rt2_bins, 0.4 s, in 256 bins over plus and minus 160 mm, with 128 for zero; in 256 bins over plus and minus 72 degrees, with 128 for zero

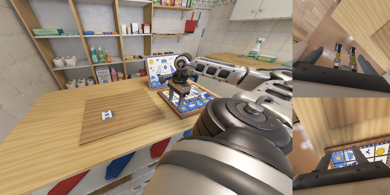R 228 -484 67, -1 -1 -100, 87 -48 0, 66. L 376 145 246, 0 0 -100, 0 -100 0, 110. Base. Head -52 36. Camera 94 -69 389, 50 -64 -58, -78 -62 0

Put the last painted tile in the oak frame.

0 193 195 128 128 128 129 102 128 128 128 128 128 128 0 128 128 128 128 128
